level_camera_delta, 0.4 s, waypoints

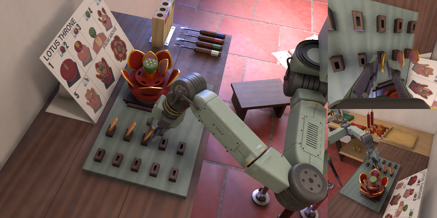R 5 880 652, -38 92 10, -89 -40 24, 22. Base. Camera 971, 4 76 64, 100 -5 0

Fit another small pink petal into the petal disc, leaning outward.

R494513502500500500479 B500500500
